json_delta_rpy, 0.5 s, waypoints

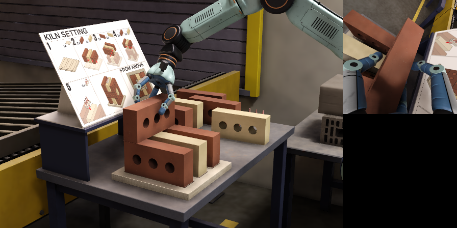R 552 359 200, -4 66 -75, 99 10 3, 58, tips 0 -51 147, 17 24 142, -21 22 143. Base. Camera -407 1524 633, 57 -77 -29, -80 -60 0

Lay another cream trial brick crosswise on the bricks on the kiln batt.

{"arm": {"position": {"x": 2.6, "y": -20.3, "z": 53.0}, "rotation": {"roll": -0.1, "pitch": 0.2, "yaw": -1.9}, "grip": 0.60, "thumb": {"thumb_x": 0.0, "thumb_y": -0.4, "thumb_z": -0.5}, "index": {"index_x": 26.1, "index_y": 1.7, "index_z": 3.9}, "middle": {"middle_x": -23.6, "middle_y": 3.9, "middle_z": 3.4}}, "base": {"forward": -0.1, "left": 0.0, "turn_left": 0.0}}
